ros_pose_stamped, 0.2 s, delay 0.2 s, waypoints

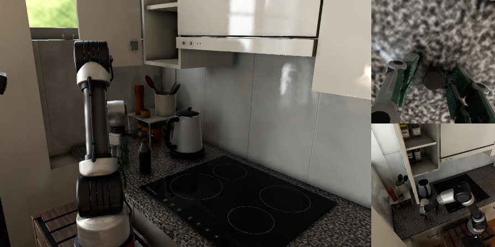R 532 329 17, 0 1 -100, -82 -58 -1, 53. Camera -35 -820 587, 61 73 -30, 77 -64 0
pose: {position: {x: 0.5323, y: 0.3287, z: 0.0171}, orientation: {x: -0.888, y: 0.461, z: 0.000, w: 0.005}}
gripper: {position: 0.0532}

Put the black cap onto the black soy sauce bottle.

pose: {position: {x: 0.5325, y: 0.3289, z: 0.0177}, orientation: {x: -0.887, y: 0.461, z: -0.004, w: 0.001}}
gripper: {position: 0.0000}
